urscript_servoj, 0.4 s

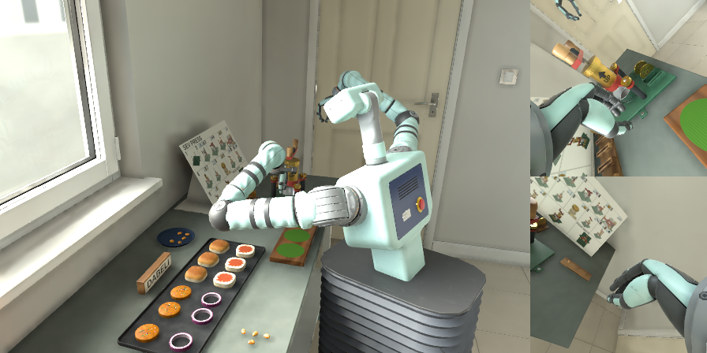R joints 88 97 -38 88 131 -99 35, 554 -414 1089, 0 1 -100, 96 26 0, 5, tips 12 31 105, 18 48 105, 3 48 105. L joints 80 46 -41 123 99 -91 49, 457 0 919, 3 -7 -100, -43 90 -8, 19, tips 13 -23 104, 18 -55 105, 4 -55 105. Torso joints 129. Base. Camera -438 1160 1531, 60 -71 -36, -76 -65 1
servoj([1.5370, 1.6853, -0.6664, 1.5277, 2.2892, -1.7323, 0.6021]) # right
rq_move(240) # right
set_thumb([0.012, 0.031, 0.105]) # right
set_index([0.018, 0.048, 0.105]) # right
set_middle([0.003, 0.048, 0.105]) # right
servoj([1.3906, 0.7970, -0.7162, 2.1460, 1.7346, -1.5948, 0.8598]) # left
rq_move(194) # left
set_thumb([0.013, -0.023, 0.104]) # left
set_index([0.018, -0.055, 0.105]) # left
set_middle([0.004, -0.055, 0.105]) # left
set_torso([0.129])
set_base([0.000, 0.000, 0.0000])

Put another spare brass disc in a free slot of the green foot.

servoj([1.5375, 1.6852, -0.6665, 1.5265, 2.2894, -1.7335, 0.6017]) # right
rq_move(239) # right
set_thumb([0.012, 0.030, 0.105]) # right
set_index([0.018, 0.048, 0.106]) # right
set_middle([0.003, 0.049, 0.105]) # right
servoj([1.2806, 0.8863, -0.6153, 1.9312, 1.8328, -1.5359, 0.4825]) # left
set_base([0.000, 0.000, -0.0004])
